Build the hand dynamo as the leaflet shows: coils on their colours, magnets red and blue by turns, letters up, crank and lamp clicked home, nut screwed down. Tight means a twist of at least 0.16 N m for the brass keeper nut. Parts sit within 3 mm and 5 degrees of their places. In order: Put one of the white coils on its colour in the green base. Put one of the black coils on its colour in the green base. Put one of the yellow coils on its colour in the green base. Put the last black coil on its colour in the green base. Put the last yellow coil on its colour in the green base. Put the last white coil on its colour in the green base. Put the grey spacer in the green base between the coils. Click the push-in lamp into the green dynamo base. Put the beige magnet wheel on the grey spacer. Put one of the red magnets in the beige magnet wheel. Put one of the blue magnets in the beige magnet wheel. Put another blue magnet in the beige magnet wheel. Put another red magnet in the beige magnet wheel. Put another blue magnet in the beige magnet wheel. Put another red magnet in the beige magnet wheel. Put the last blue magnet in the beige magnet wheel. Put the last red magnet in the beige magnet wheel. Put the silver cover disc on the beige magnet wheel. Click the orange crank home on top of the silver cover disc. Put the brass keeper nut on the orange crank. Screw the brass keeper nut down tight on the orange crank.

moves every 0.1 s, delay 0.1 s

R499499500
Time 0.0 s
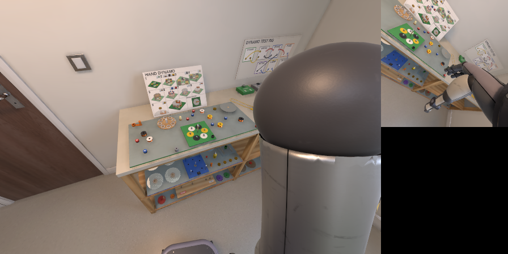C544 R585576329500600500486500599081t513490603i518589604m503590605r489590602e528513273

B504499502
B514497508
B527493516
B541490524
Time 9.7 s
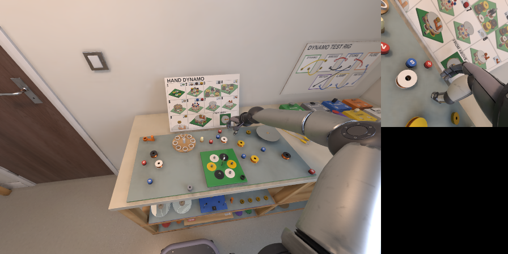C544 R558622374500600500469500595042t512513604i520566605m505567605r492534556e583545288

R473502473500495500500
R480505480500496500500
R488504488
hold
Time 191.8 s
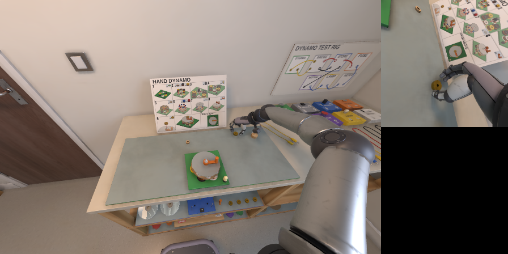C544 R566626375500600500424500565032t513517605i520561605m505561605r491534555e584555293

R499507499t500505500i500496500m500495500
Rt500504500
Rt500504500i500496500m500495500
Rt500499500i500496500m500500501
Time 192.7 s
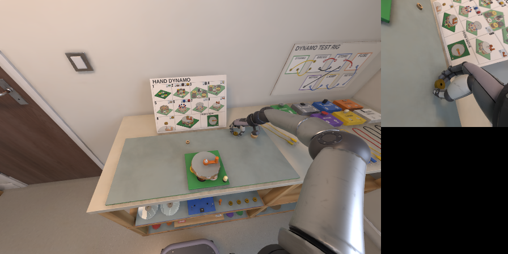C544 R566629375500600501424500565022t513522604i520557605m505557605r491534555e584557294

R496480496500497500500t500506499i500497499
R488467487500489500500t500507499m500495499r500500498
R477458475500480500500t500508498i500497499m500495498r500500498
R467457463500470500500t500509498i500496499r500500498
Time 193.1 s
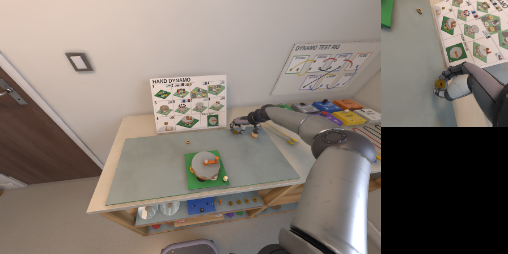C544 R565624374500600500422500562021t513523605i520556605m505556605r491534552e584554292

R458461454500463500500m500494498r500500498
R453469448500458500500t500510497r500501498
R450475445500456499500t501511497i499495499m499493498r500501498
R449480443500454499500r500501498
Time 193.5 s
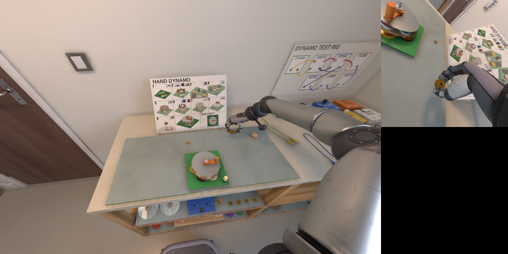C544 R553612362500600501405499532020t513523604i520556605m506556605r491534550e586547287

R448484442500453500500
R447488441499453500500r500501499
R447491441499453500500
R448496442499453500500
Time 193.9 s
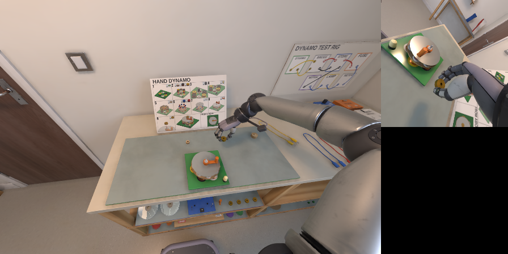C544 R538607344500600501402500482020t513524604i520556605m505556605r491535548e586543285

R451500445499455500500
R460505455499463500500
R470508467499470500500
R482507481500463500500
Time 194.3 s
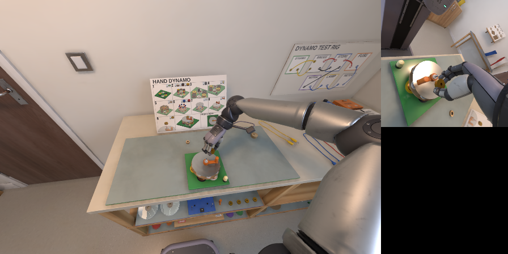C544 R523606327500600501421501439020t513524604i520556605m505556605r491536547e581540287

R491504490500449500500
R496501496500437500500
R498500499500430500500
R498500500500429499500
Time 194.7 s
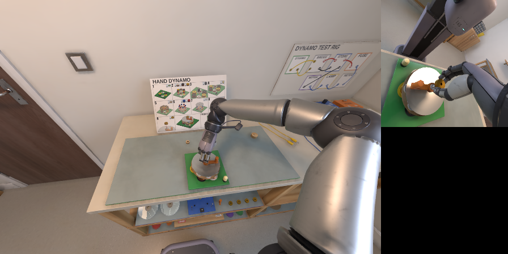C544 R519608322500600501459501409020t513524604i520556605m505556605r491536547e572541294

R499499500500428499500
R499499499500428499500
R499499499499431499500
R499499499499450499500e487498503
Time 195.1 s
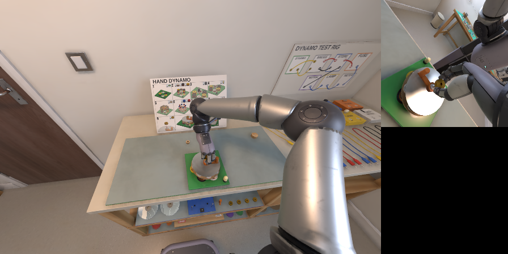C544 R519608322499600501535501406020t513524604i520556605m505556605r491536547e561540299

R499499499500471499500t499511497r500501499
hold
hold
hold
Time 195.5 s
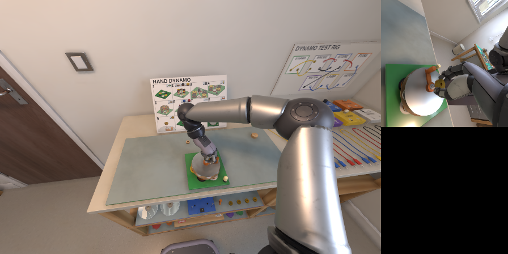C544 R519608322500600500572500430020t512524604i520556605m505556605r491536547e558540300

hold
R499499500
R499500501
R499502501
R499504500
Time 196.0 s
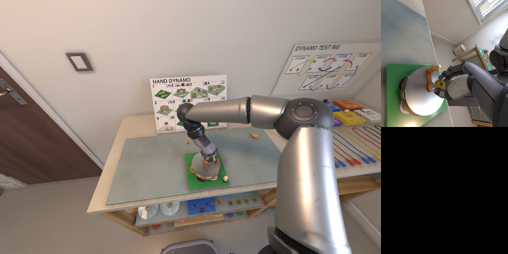C544 R519608323500600501572500431020t512524604i520555605m505556605r491537546e557540300

R499506500
R499507500
R499507500
R499506499
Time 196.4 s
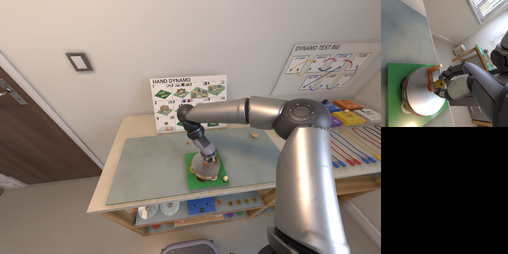C544 R519610323500600501572500431020t512524604i520555605m505556605r491537546e557541300

R499504499
hold
hold
hold
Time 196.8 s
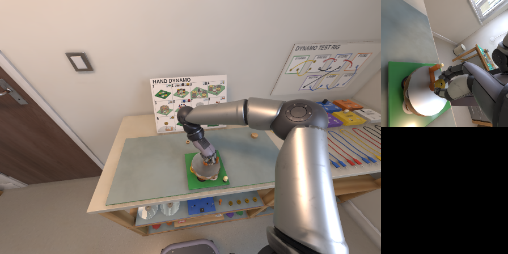C544 R519612323500600501572500431020t512524604i520556605m505556605r491537546e557541301

Rt501511497m501493497e505507502
Re510516505
Re514524507
Re515527508
R500500500500514500500e515525506
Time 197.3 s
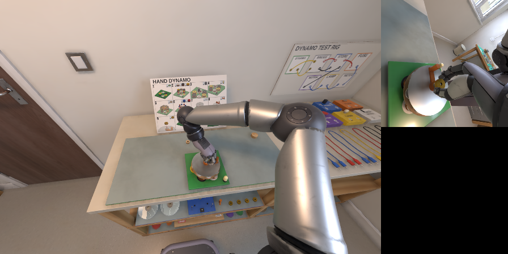C544 R518611323500600501572500431020t513524604i520556605m506556605r491537546e559545302

R500500500500537501500
R500500500500558501500
R499500499500570501500
R499500499500574500500e534507487
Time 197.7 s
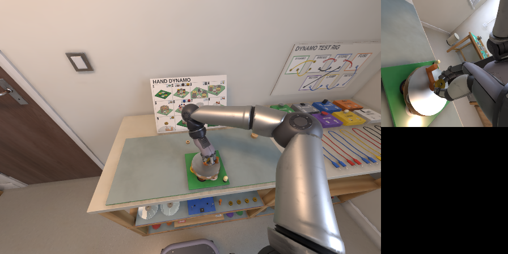C544 R519612323499600501549501413020t512524604i520555605m506556605r491537546e564551303

R499499500499575500500t502511498
R499499500499576501500
R499499500499576501500
R499500500500576501500
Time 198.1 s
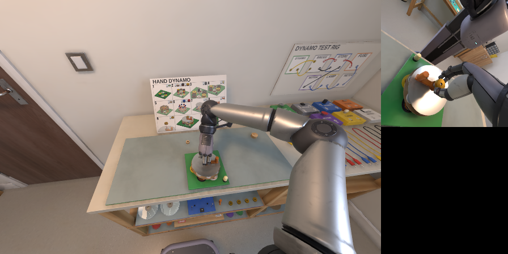C544 R519612323500600501471501404020t512524605i520555605m506556605r491537546e575553298

R499500500500576501500
R499500500500576501500e545504455
R499500500500576501500
R499500500500572502500e532502458
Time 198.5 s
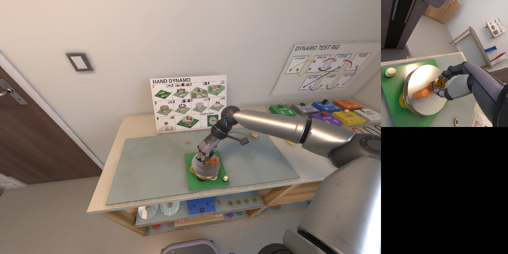C544 R519612323501600501410502457020t513524605i520556605m506556605r491537546e590553286

R498499500500567502500
R498499500501562502500e512487472
R498499500501557502500
R498500500500554501500e497479489
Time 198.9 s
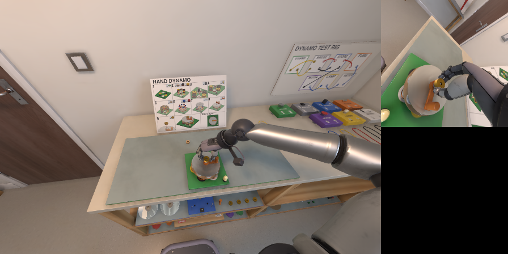C544 R519612323501600500405501531020t513524605i520556605m506556605r491537546e598551275

R498500500500554501500e494486499
R498500501500557501500
R499499501501560501500
R499499501501565501500e465471526
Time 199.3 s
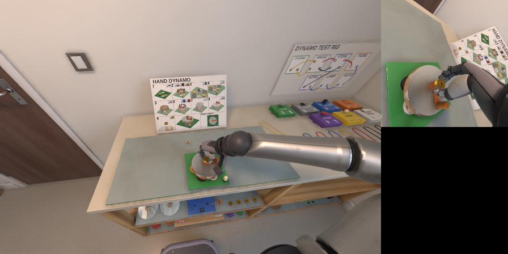C544 R519612323501600499438501579020t513524605i520555605m506556605r491537546e597546272

R499499501502570501500
R499499501502574501500
R499499501502575501500t502510497m499494498
R499499501502560500500t501505499i499498499m500497499
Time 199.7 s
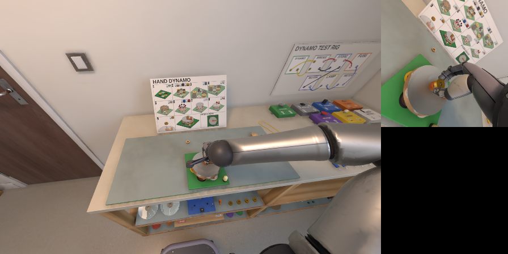C544 R519612323500600499506501600020t513523605i520555605m506556605r491537546e584536281

R499500500501537500500t500501500i500501500m500501500e466492517
Rt500499500i500503500m500503500
R499500499t500498500i500504500m500504500
R499500500500502500500t501497500i500505500m500504500
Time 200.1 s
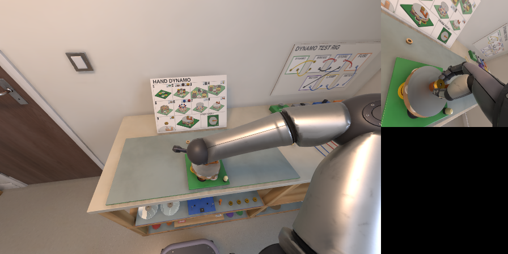C544 R519612323500600501555499584023t512521605i520556605m506557605r491537546e570531288

Rt500495499m500504500r500499503
Rt500496499r500498505
R499499499t500498499r500498506
Rr500498505
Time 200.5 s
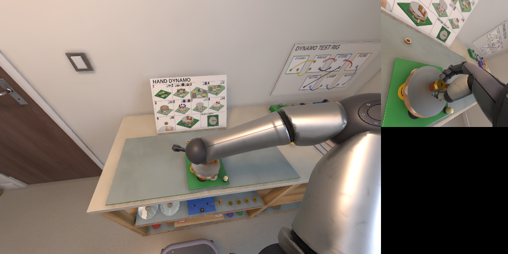C544 R519612323500600501556499583032t513517605i520561605m506561605r491535549e570531288

Rt500501500r500499504
hold
R499500499500499500500
R499500499500484500500r500500501
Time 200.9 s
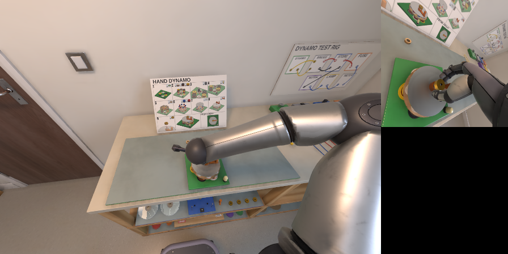C544 R518612323500600501556499583032t513517604i520561605m506562605r491534555e570531288

R500500499500463500500
R500499499500444500500e554520474
R500499499500433499500
R499499499501430499500
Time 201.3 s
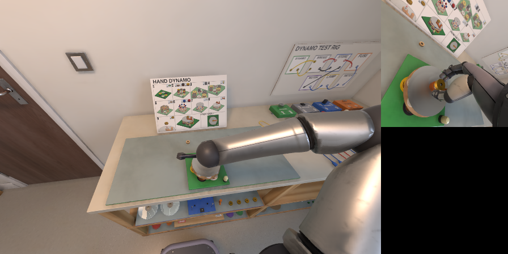C544 R519612323500600500521500598032t513517604i520561605m506562605r491534555e578533284

R499499499501430500500
R499500499501434500500e541535471
R499499500501439500500
R499499501502443500500e519527490
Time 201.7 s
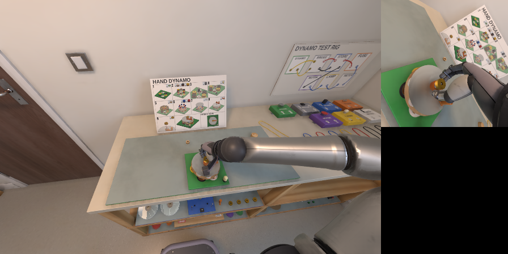C544 R519612322500600499449501586032t513517604i520561605m506562605r491534555e595544274

R499498501502444500500
R499499501501443501500e505526509
R499499501501440500500
R499499500500435500500
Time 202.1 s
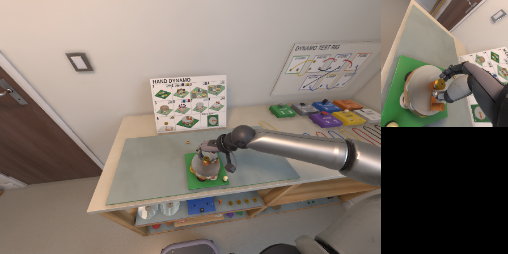C544 R519612323501600500409501542032t513517604i520561605m506562605r491534555e599551273

R498499500500431501500
R497499499500428501500
R497499499500427502500
R497499499500426501500e460502543
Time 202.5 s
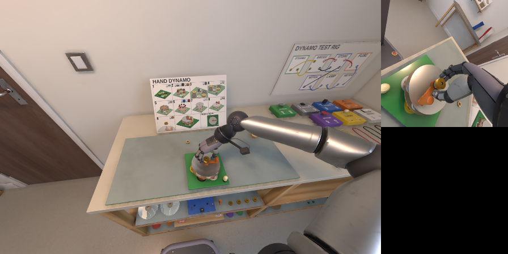C544 R519612323501600501405502470032t513517604i520561605m506562605r491534555e594554282

R498499499499426501500
R498499499499427500500
R498499499499427500500t500505500i500496500m500495500
R499499499500427499500
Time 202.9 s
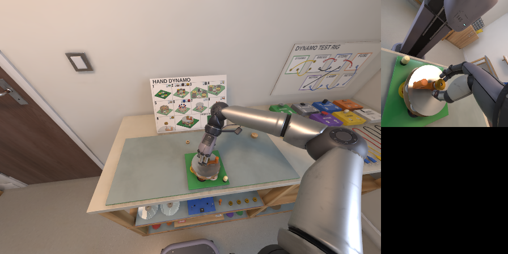C544 R519612323500600501455501411032t513517604i520561605m506562605r491534555e581555295

R499499499500435499500i500496500
R499499500500456499500t500504500i500496500m500495500
Rt500499500i500496500
Ri500498500m499500500
